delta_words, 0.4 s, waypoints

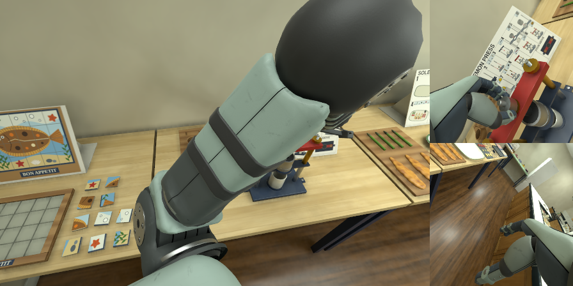R 446 370 -117, 0 100 0, 100 0 0, 81, tips 13 -8 103, 20 86 105, 5 88 106, -9 34 55. L 251 429 421, -1 100 0, -12 -1 -99, 21, tips 14 -21 104, 21 -55 106, 5 -54 105, -9 -34 51. Base. Head 65 46. Camera 1553, 0 72 69, 100 0 0

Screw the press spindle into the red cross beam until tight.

R right 0 cw 1t500500500i500502500m500500500r500500500 L right 1 away 1 cw 49 close 14t501480494i498510497m500510496r500499497 B500500500
